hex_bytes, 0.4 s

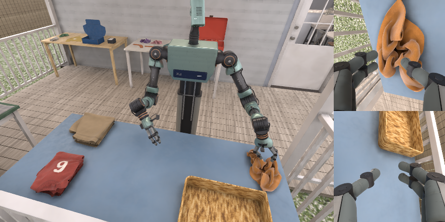R -44 738 715, 51 65 -56, -16 -56 -81, 32, tips 0 -25 145, 12 24 147, -12 24 147. L 584 826 673, 36 91 -22, -79 42 45, 39, tips 0 29 145, 12 -28 147, -12 -28 147. Base. Camera 1761, 1 59 81, 100 -1 0

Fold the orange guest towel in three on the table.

800800800800800800BEC8008008008008008008008008008B282E82184B7E47FFAFC800800800800800800800800800800800800
